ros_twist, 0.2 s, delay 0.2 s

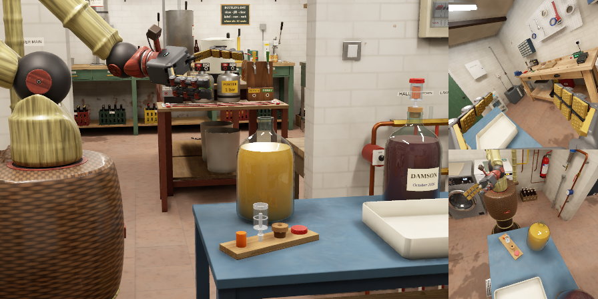R 401 -225 444, 68 -73 -7, -69 -59 -42, 132. Camera 32 -1399 527, 29 94 -20, 96 -29 -1

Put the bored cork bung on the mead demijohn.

twist: {linear: {x: 0.039, y: 0.035, z: -0.063}, angular: {x: 0.00, y: 0.00, z: 0.00}}
gripper: {position: 0.092}
